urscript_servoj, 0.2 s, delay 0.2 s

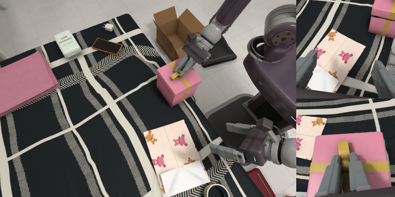R joints 47 -19 70 115 112 40 15, 350 -304 710, 71 11 -69, 17 -99 2, 17. L joints -11 0 39 118 107 36 12, 402 -3 773, 36 -64 -68, -93 -27 -24, 94. Torso joints 476. Camera 664 13 1330, -20 -40 -90, -88 48 -1
servoj([0.8186, -0.3291, 1.2288, 2.0108, 1.9523, 0.6966, 0.2688]) # right
rq_move(209) # right
servoj([-0.1857, -0.0024, 0.6822, 2.0543, 1.8617, 0.6275, 0.2090]) # left
rq_move(0) # left
set_torso([0.476])

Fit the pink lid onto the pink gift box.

servoj([0.8220, -0.3305, 1.2999, 2.0184, 2.0943, 0.7759, 0.0769]) # right
rq_move(255) # right
